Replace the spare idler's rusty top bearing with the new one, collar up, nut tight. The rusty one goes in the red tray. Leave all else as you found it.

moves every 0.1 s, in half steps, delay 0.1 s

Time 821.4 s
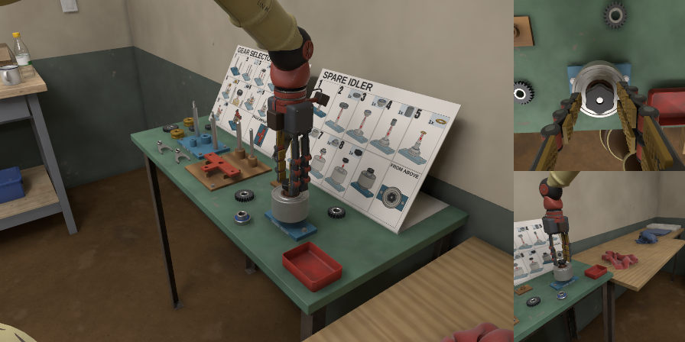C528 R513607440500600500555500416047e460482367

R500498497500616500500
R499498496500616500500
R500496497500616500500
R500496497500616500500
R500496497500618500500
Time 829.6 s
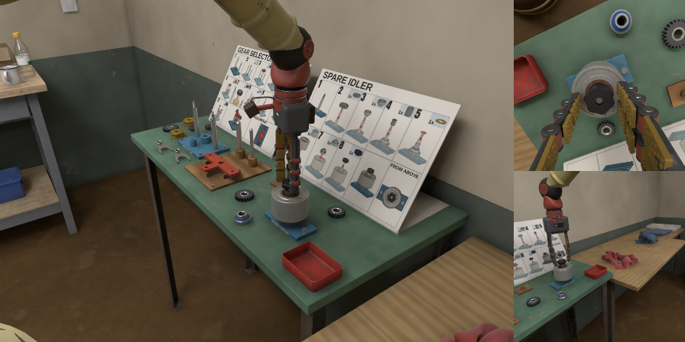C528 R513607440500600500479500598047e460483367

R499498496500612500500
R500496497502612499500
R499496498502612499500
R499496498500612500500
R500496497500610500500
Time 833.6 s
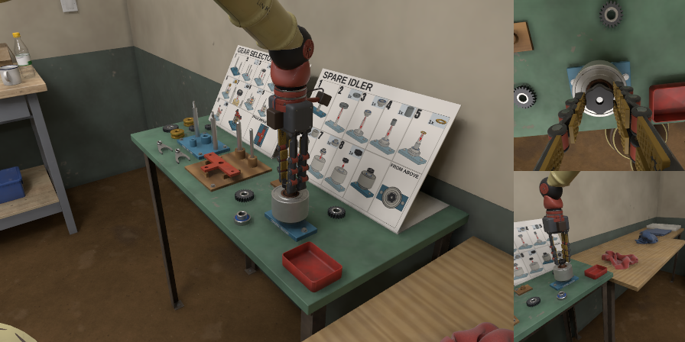C528 R513607440500600500553500415038e460483366

R500496497
hold
R500496497500500500500
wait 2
R499498498500546500500
R499498498500594500500
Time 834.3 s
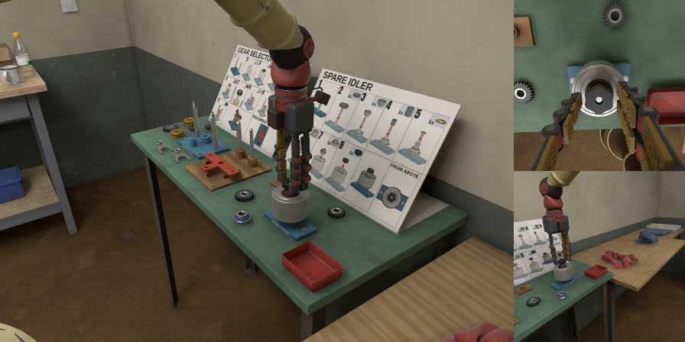C528 R513607440500600500555500416047e460483367

R500498497500616500500
R500496497500616500500
R500496497500616500500
R499496498499616498500
R500496497499616498500
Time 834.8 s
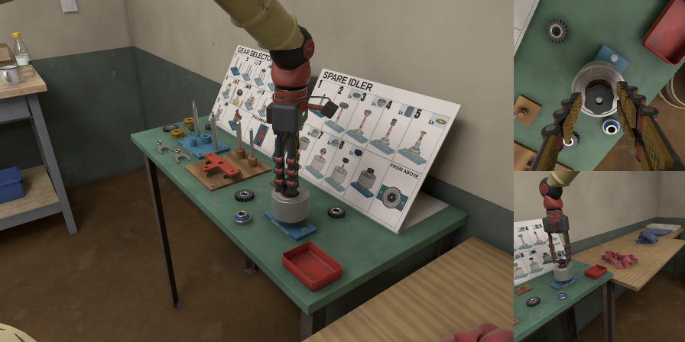C528 R513607440500600500455500411047e460483367

R499496498500618500500
R499496496502618499500
R499496496502616499500
R500496497500616500500
R500496497500616500500
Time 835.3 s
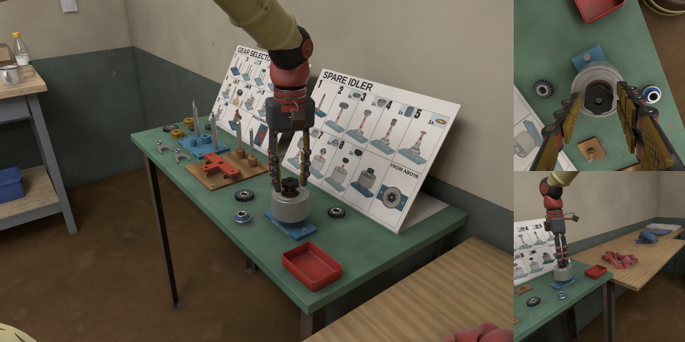C528 R513607440500600500401500484047e459483366

R500498497500616500500
R499496498500616500500
R499496498500618500500
R500496497500618500500
R499498496500616500500
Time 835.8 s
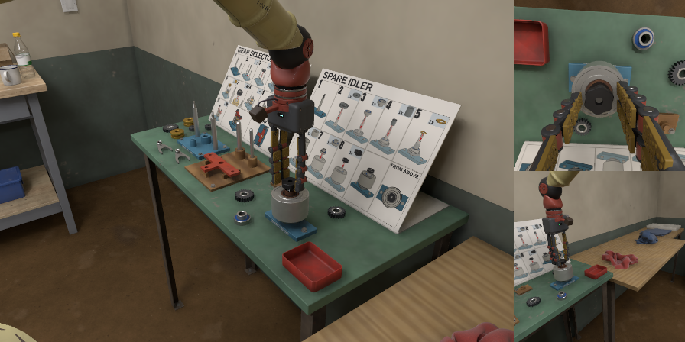C528 R513607440500600500445500584047e460483367

R499496496502616499500
R500496497502616499500
R500496497500616500500
R499498498500616500500
R499498498500616500500
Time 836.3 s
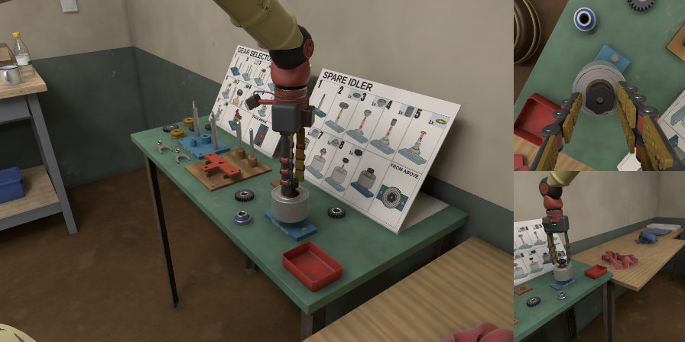C528 R513607440500600500545501589047e460483367

R499496498502616499500
R499496496502614499486
R499496496500602500500
R500496497500582500500
R502496499500548500500
